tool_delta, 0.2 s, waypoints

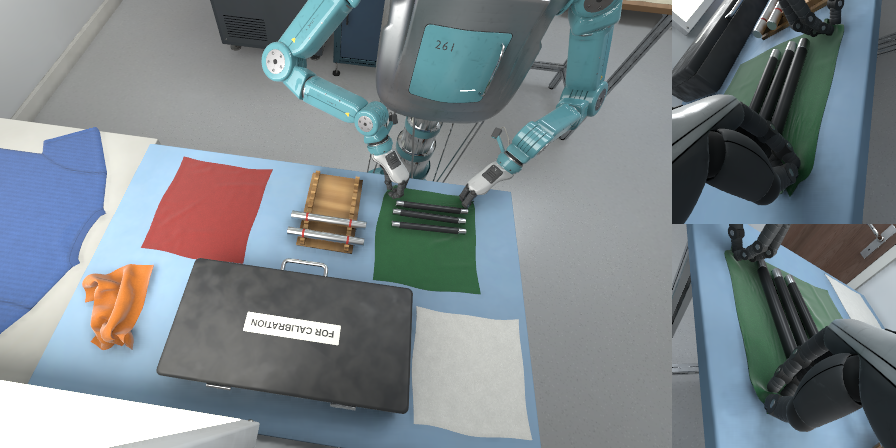R 187 819 546, 2 100 -3, 60 -3 -80, 1, tips 15 40 123, 21 55 125, 4 57 124. L 404 821 516, -2 100 -1, 80 2 60, 0, tips 15 -47 120, 21 -54 123, 4 -54 122. Base. Camera 1683, 3 89 46, 100 -3 0

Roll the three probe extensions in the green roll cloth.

R500502501500500500499t500499501i500498500m500497500 L500499502500500500500t502488495i499510496m500502500 B500500500
